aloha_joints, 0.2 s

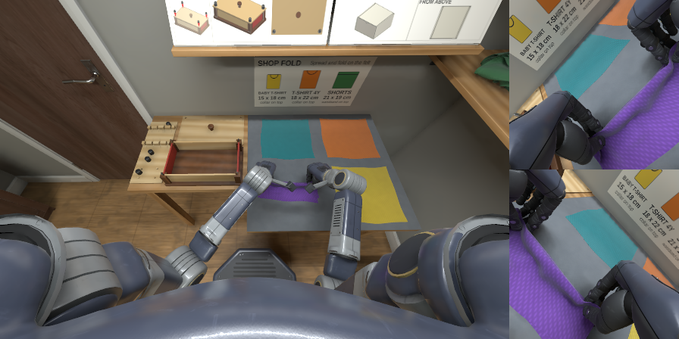R joints 46 -5 -29 98 19 -63 -37, 437 -230 35, 0 0 -100, 96 26 0, 0, tips 16 32 124, 21 47 124, 6 46 125, -12 47 122, -28 49 110. L joints -47 11 8 82 -17 -60 26, 444 -57 35, 0 0 -100, -96 29 0, 0, tips 16 -33 123, 21 -47 125, 6 -46 125, -13 -47 122, -27 -49 109. Torso joints 660. Base. Head 0 60. Camera 100 -1 724, 50 0 -87, 0 -100 0
[-0.822, 0.200, 0.142, 1.440, -0.295, -1.041, 0.454, 0.00, 0.016, -0.033, 0.123, 0.021, -0.047, 0.125, 0.006, -0.046, 0.125, -0.013, -0.047, 0.122, -0.027, -0.049, 0.109, 0.800, -0.080, -0.512, 1.710, 0.327, -1.096, -0.638, 0.00, 0.016, 0.032, 0.124, 0.021, 0.047, 0.124, 0.006, 0.046, 0.125, -0.012, 0.047, 0.122, -0.028, 0.049, 0.110, 0.660, 0.000, 0.000, 0.000, 0.001, 1.048]

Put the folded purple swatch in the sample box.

[-0.825, 0.201, 0.137, 1.503, -0.289, -1.107, 0.441, 0.00, 0.019, -0.065, 0.108, 0.019, -0.028, 0.114, 0.005, -0.036, 0.119, -0.013, -0.047, 0.122, -0.027, -0.049, 0.109, 0.795, -0.072, -0.509, 1.768, 0.320, -1.159, -0.612, 0.00, 0.020, 0.067, 0.107, 0.019, 0.027, 0.114, 0.005, 0.037, 0.120, -0.012, 0.048, 0.122, -0.028, 0.050, 0.110, 0.660, 0.000, 0.000, 0.000, 0.001, 1.048]
